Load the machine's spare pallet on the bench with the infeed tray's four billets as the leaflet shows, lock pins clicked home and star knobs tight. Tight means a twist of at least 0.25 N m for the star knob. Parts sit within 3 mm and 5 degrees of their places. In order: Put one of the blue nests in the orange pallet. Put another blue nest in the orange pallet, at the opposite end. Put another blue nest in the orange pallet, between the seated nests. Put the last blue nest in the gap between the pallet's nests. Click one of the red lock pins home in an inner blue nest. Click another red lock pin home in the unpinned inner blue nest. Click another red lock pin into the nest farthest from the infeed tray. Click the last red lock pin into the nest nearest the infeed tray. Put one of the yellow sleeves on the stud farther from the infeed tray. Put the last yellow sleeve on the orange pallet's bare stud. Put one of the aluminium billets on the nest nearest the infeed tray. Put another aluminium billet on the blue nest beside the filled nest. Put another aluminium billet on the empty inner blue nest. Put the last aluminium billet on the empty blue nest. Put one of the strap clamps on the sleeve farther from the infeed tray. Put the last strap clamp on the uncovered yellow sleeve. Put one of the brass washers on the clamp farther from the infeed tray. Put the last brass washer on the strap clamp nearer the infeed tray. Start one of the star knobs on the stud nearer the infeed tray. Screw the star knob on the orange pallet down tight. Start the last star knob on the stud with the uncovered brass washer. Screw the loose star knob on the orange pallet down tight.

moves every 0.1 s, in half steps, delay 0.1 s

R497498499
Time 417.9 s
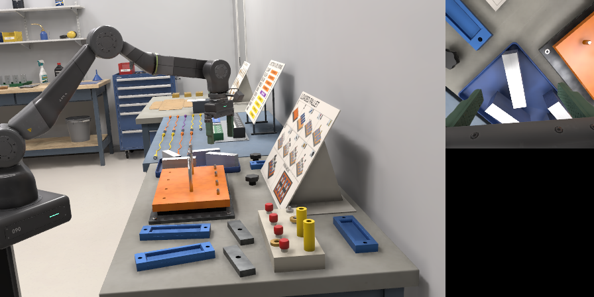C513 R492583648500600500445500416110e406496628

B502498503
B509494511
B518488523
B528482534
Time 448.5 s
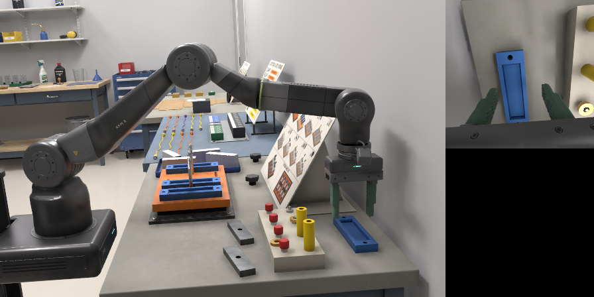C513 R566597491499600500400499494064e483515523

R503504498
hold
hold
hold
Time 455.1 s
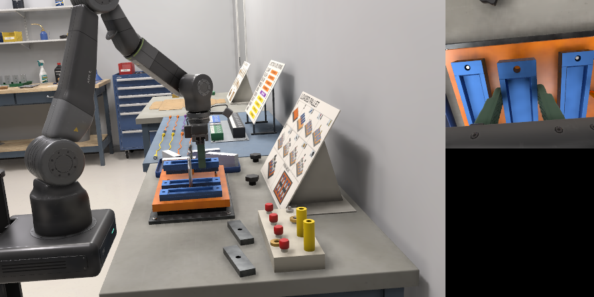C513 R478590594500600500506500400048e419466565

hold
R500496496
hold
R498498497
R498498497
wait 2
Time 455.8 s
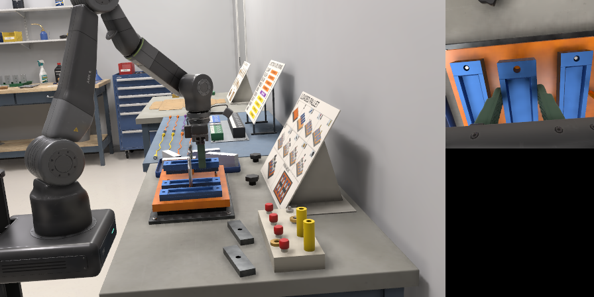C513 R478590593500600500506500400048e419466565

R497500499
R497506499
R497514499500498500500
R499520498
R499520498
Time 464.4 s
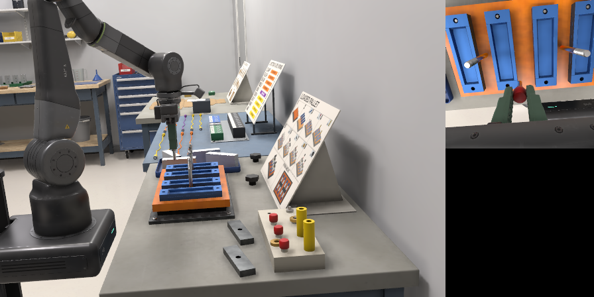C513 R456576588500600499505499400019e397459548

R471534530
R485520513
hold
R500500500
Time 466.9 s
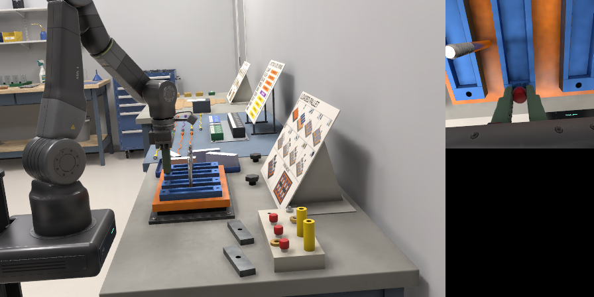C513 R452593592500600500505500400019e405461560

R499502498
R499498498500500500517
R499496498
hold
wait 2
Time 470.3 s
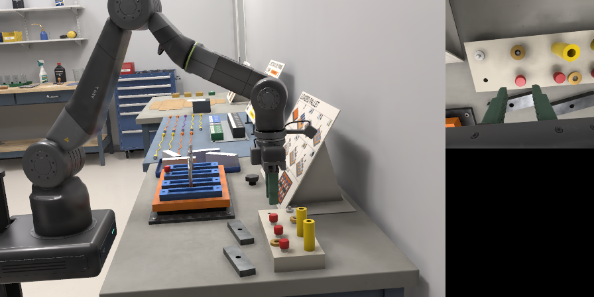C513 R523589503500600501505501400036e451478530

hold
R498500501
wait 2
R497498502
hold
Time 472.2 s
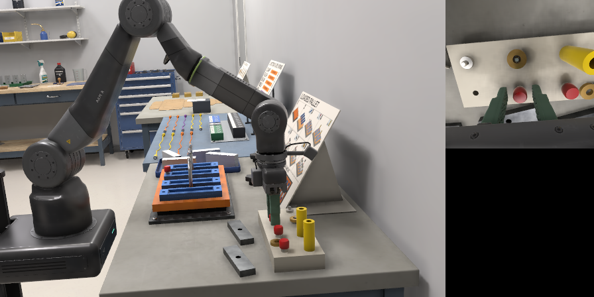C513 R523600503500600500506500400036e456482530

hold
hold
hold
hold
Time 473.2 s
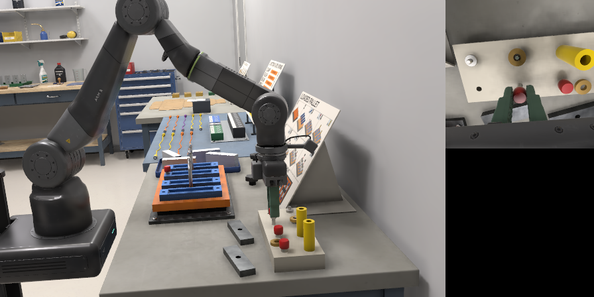C513 R523593504500600499506499400019e453479530

R471428517
R448428530
R427434545
R411446554
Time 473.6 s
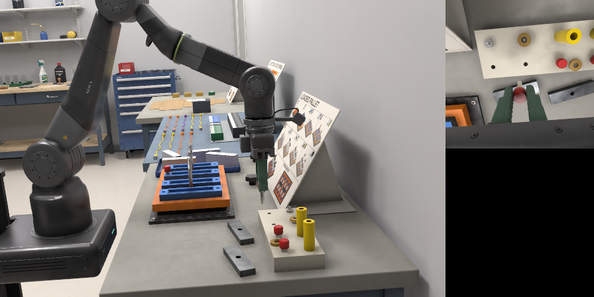C513 R513578509500600499506499400019e438470534

R405458564
R402466570
R402472575
R403478577
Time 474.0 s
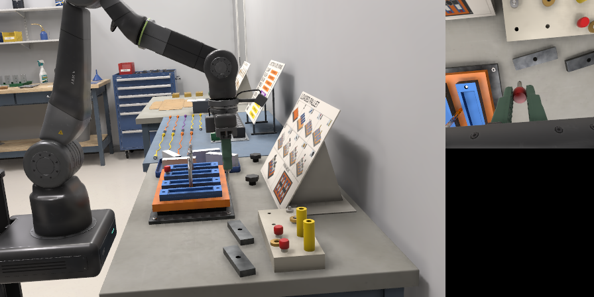C513 R493571524501600499506499400019e416462540

R408484581
R410490584
R415496589
R419504591
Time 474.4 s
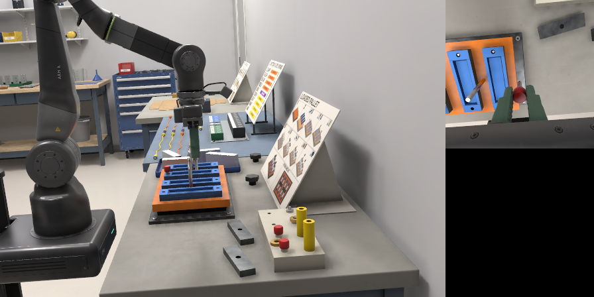C513 R474568542501600499506499400019e397458541

R422516593
R426526591
R436538585
R446546575
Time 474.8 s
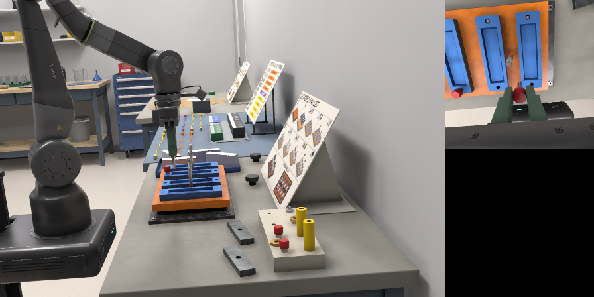C513 R459573561501600498506498400019e389458540

R463542556
R479532535
R491518517
hold
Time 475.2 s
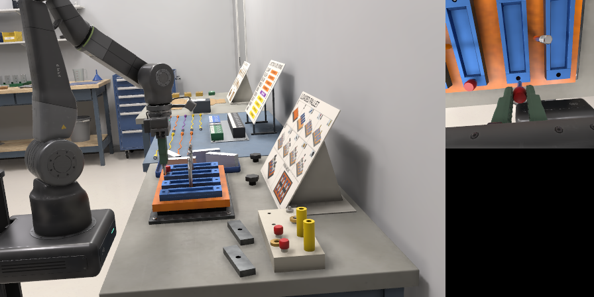C513 R453580570500600499506499400019e392458542

hold
R500500500
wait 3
R502500499
hold
hold
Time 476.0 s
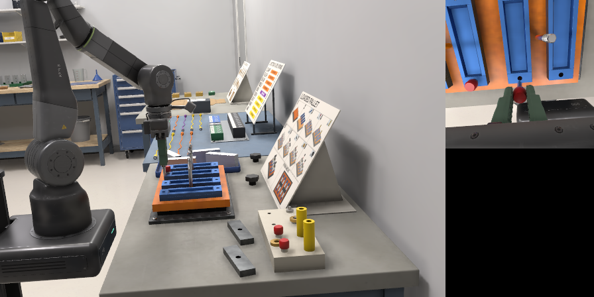C513 R454581570500600499506499400019e393458542

R499500498
hold
R499506498
R500516500
R500522500
R500522500
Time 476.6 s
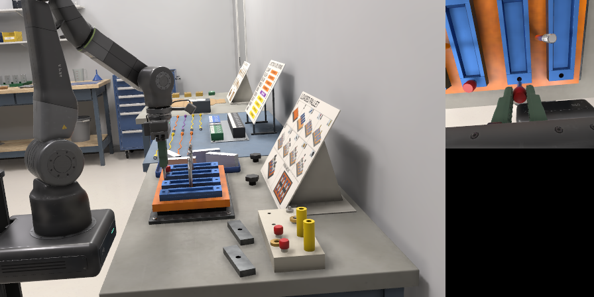C513 R453583570500600499506499400019e395458544

R500522500
R499522498
R499524498
R500526500
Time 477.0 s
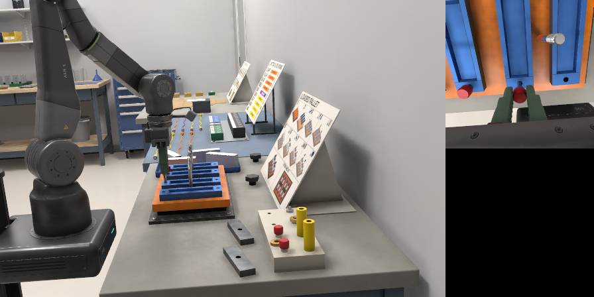C513 R453588570500600499506499400019e399459547

R500528500
R500526500
R500522500
R500514500
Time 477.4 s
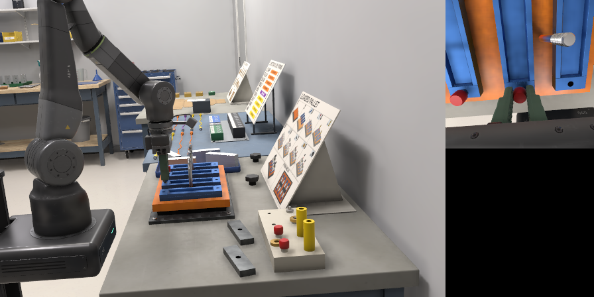C513 R453592570500600499506499400019e402459550

hold
hold
R500504500
R500498500500500500517
hold
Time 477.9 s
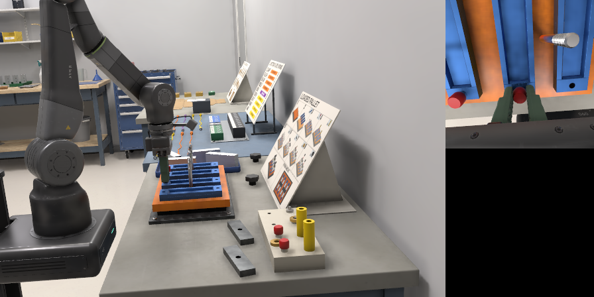C513 R454593570500600499506499400019e402460550

hold
hold
R499498498
hold
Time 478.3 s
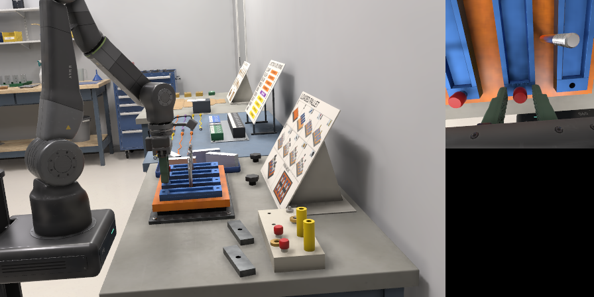C513 R454592570500600499506499400036e402459550

R499496498
R500480500
R502464496
R509454479
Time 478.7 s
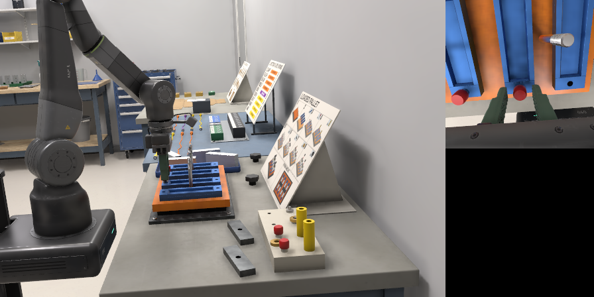C513 R454588569500600499506499400036e399459547

R518454459
R532458431500506500500
R545464409500514500500
R556474396500520500500
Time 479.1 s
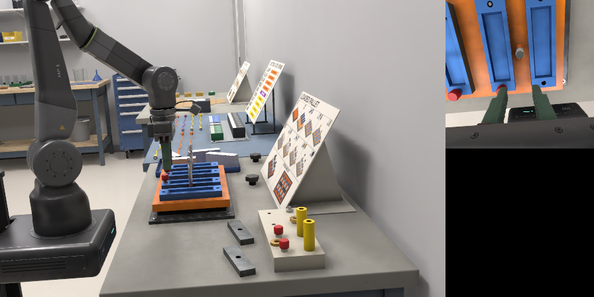C513 R460579556500600500501500400036e393458542

R560482392500524500500
R561490391498526501500
R562496392497528499500
R566500395497528499500
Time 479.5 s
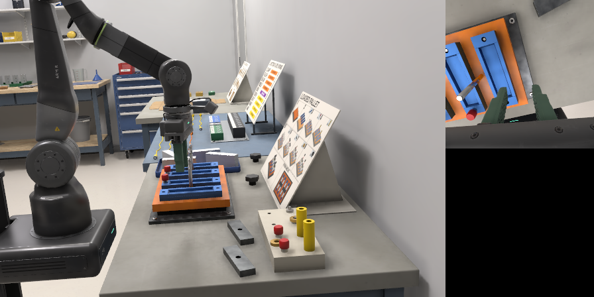C513 R473577533500600501483501402036e402459541

R569502395499528498500
R572506396499528498500
R573508398497526499500
R575508399498526501500
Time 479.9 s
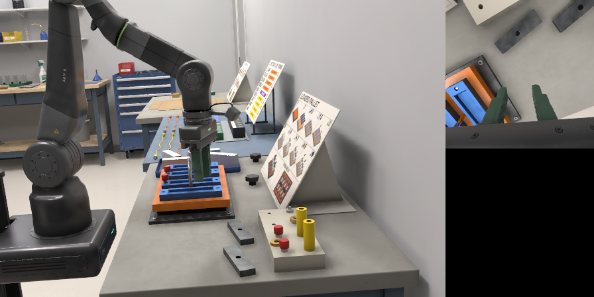C513 R487577511500600501464501407036e418462536

R577510402498528501500
R578512404499528498500
R580514407499526498500
R581518409499526498500
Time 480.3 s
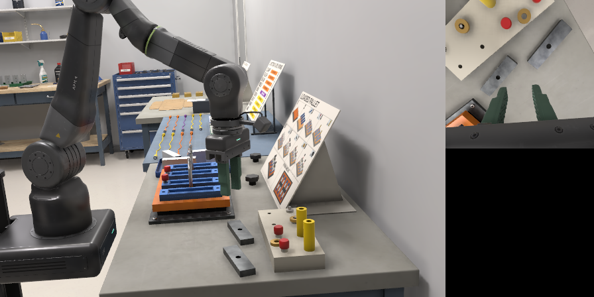C513 R504579490500600501446501416036e436470526

R583522412497526499500
R578526420497520499500
R568530430499512498500
R550530450
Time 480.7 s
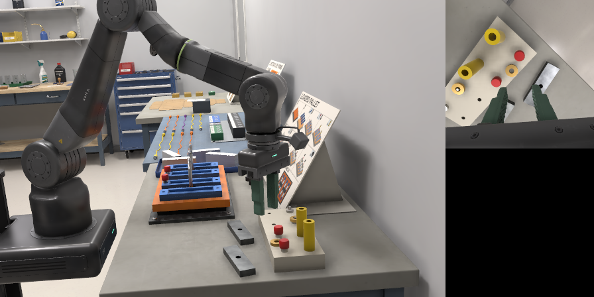C513 R520585472500600500434500425036e452481516

R531526470
R515514489
hold
hold
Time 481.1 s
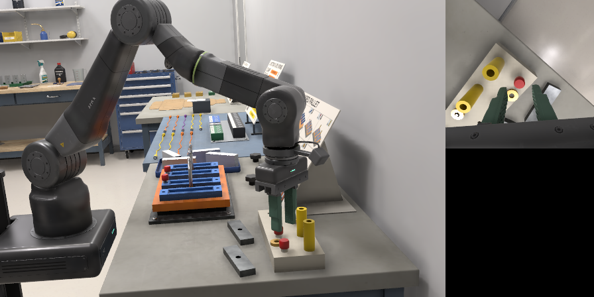C513 R525589468500600500434500425036e456486513

R498498501500502500500
R498498501
R498498501500500500500
R499500503
R499516503
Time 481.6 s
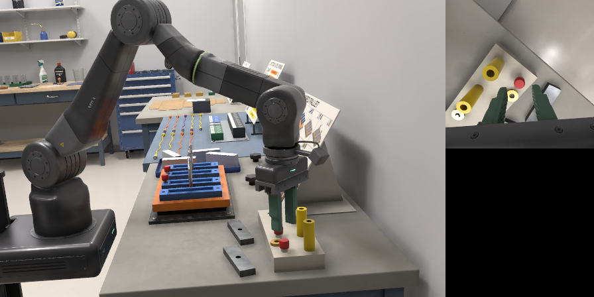C513 R525589468500600500433500425036e456486513

R498534501
R498542501
R498538501
R497530502
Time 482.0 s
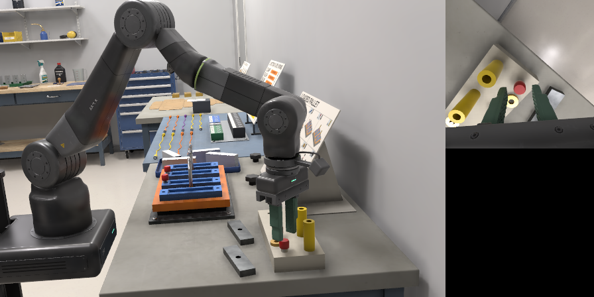C513 R525596468500600500434500425036e459489512

R497522502
hold
hold
R499498503497500499473
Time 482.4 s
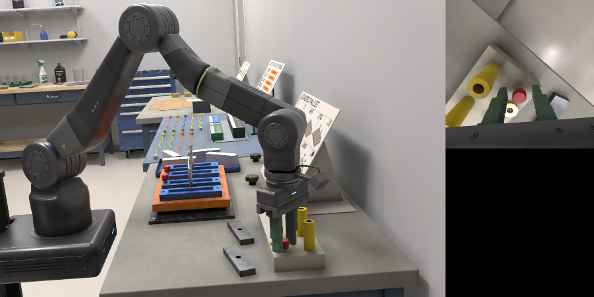C513 R525600468500600500434500425036e460490511

hold
R498498501500500500500
hold
R498498501
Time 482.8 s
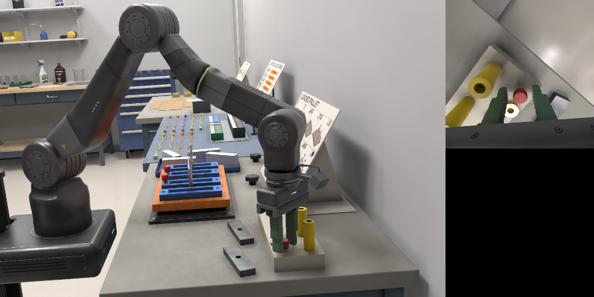C513 R525600468500600500433500425026e460490511

hold
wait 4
R497496502
hold
R498496504
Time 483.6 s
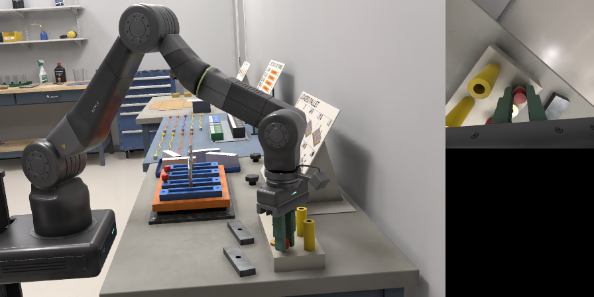C513 R525600468500600500433500425019e460490511

hold
hold
R498480501
R497458502
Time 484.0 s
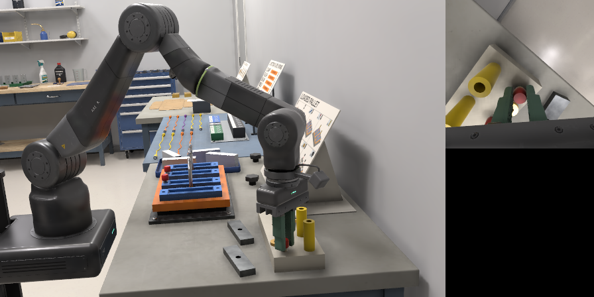C513 R525600468500600500433500425019e460489512

R496440505
R492432509
R479428524
R463428540500498500500
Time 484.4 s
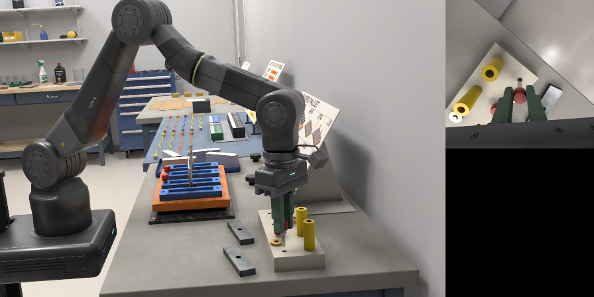C513 R524587470500600500433500425019e453483515

R446434562500496500500
R431444577500494500500
R425456585501492502500
R422464589501490502500
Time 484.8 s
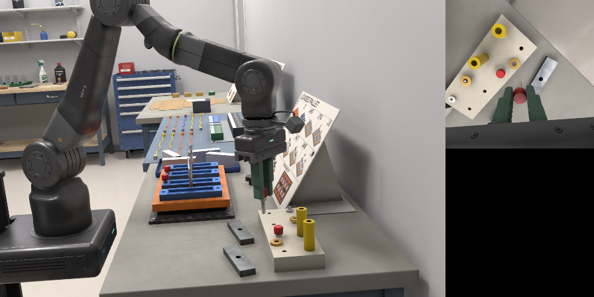C513 R512574483501600499436500423019e438471525

R420472590501490502500
R420476590500490500500
R419482591500490500500
R419486591501490502500
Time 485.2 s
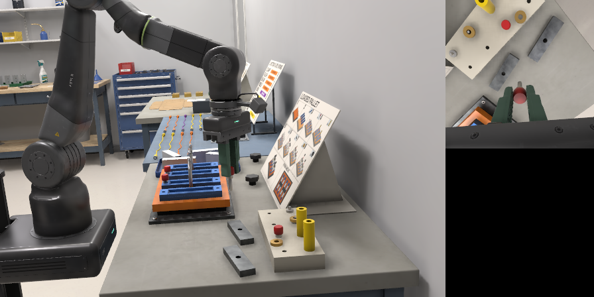C513 R496569502501600499442500419019e419462534

R419490591501490502500
R419494591501490502500
R419502591503490501500
R420510590502490499500
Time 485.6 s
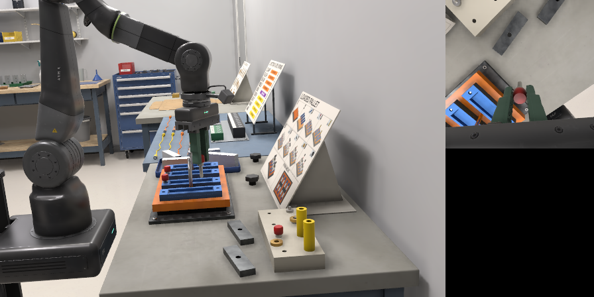C513 R479567522500600499448499415019e400459540

R420520590500490500500
R423528586501492502500
R431540577503494501500
R443546565503496501500
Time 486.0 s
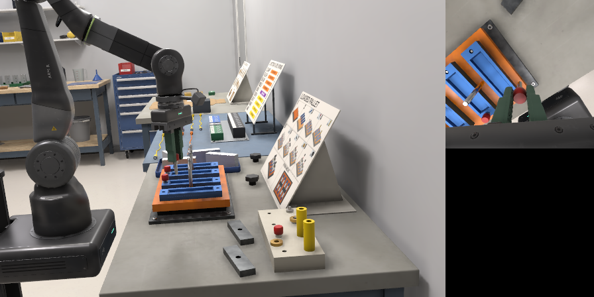C513 R462572540500600499454499411019e387458539

R459540549
R474530531
R488518516
hold
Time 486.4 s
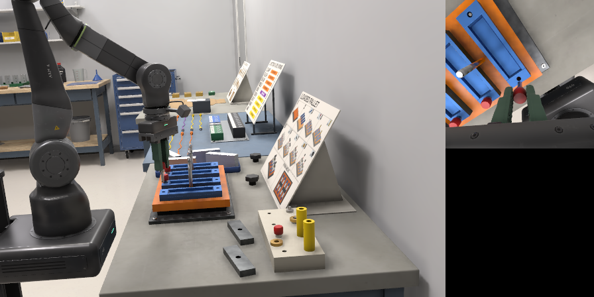C513 R454580549500600500455500411019e387458539

hold
hold
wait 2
R502502499
hold
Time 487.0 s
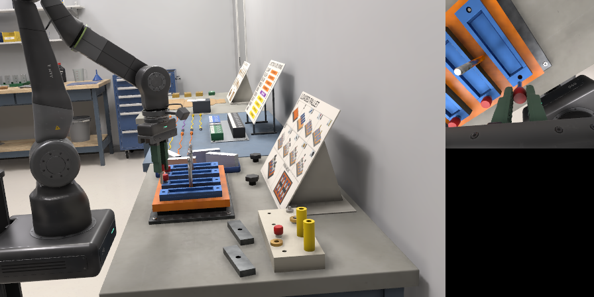C513 R454580550500600500455500411019e388458539

R502500499
hold
hold
R502504499
R501508497
